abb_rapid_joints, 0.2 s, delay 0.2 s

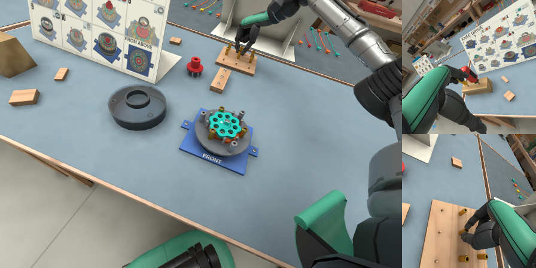R joints 116 63 -84 60 103 -67 -27, 685 -459 843, 0 0 -100, 92 38 -1, 0, tips 15 37 125, 16 58 126, 7 44 69, -10 40 61, -21 40 56. L joints 136 64 -62 101 95 -92 21, 530 256 1114, 17 -6 -98, -92 34 -18, 96, tips 15 12 123, 21 -106 124, 4 -106 125, -13 -107 122, -28 -104 102. Torso joints 81. Base. Head -26 35. Camera 234 -39 1086, 47 -36 -80, -41 -90 16
T_ROB_R: MoveAbsJ [115.7,62.7,-83.6,60.1,102.7,-66.5,-27.3], vmax, fine, tool0;
T_ROB_R: g_MoveTo 0.0;
T_ROB_R: Set_thumb [15.3,36.9,124.7];
T_ROB_R: Set_index [15.7,58.5,125.8];
T_ROB_R: Set_middle [6.5,44.0,69.3];
T_ROB_R: Set_ring [-9.8,39.8,61.4];
T_ROB_R: Set_little [-20.8,39.6,55.6];
T_ROB_L: MoveAbsJ [136.2,64.2,-62.2,101.0,94.8,-92.0,21.1], vmax, fine, tool0;
T_ROB_L: g_MoveTo 96.0;
T_ROB_L: Set_thumb [15.1,12.0,123.1];
T_ROB_L: Set_index [21.1,-105.7,124.2];
T_ROB_L: Set_middle [4.0,-106.2,125.3];
T_ROB_L: Set_ring [-12.5,-106.9,121.6];
T_ROB_L: Set_little [-28.1,-104.4,102.2];
Set_torso [80.6];
Set_base [0.0,0.0,0.0];
Set_head [-26.1,35.0];

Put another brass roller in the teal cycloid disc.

T_ROB_R: MoveAbsJ [119.2,64.9,-83.8,64.5,103.7,-70.4,-27.5], vmax, fine, tool0;
T_ROB_R: g_MoveTo 0.1;
T_ROB_R: Set_thumb [16.3,45.5,122.3];
T_ROB_R: Set_index [17.1,49.9,122.5];
T_ROB_R: Set_middle [6.5,44.0,65.5];
T_ROB_R: Set_ring [-9.8,40.7,57.7];
T_ROB_R: Set_little [-20.9,39.7,52.9];
T_ROB_L: MoveAbsJ [136.0,64.4,-62.3,101.3,94.8,-91.8,21.1], vmax, fine, tool0;
T_ROB_L: Set_thumb [15.0,12.0,123.1];
T_ROB_L: Set_middle [3.9,-106.2,125.3];
Set_torso [81.6];
Set_base [0.2,0.0,0.0];
